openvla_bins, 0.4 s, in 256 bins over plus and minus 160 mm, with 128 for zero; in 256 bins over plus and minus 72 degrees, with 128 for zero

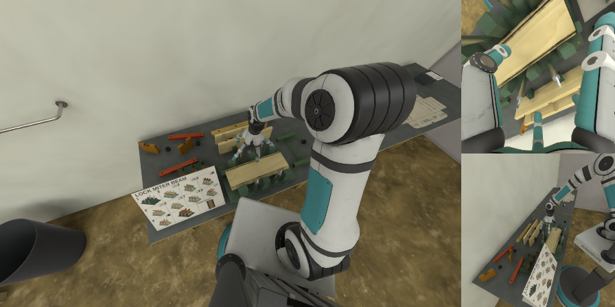R 107 -31 835, -1 50 87, -36 -81 46, 141, tips 0 -79 147, 111 -36 131, 46 64 147, -46 63 147, -113 -37 129. Base. Camera 950, 0 -51 -86

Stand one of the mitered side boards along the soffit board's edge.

126 127 129 128 128 128 228 128 128 128 128 128 128 128 128 128 128 128 128 128 128 128 138 184 128
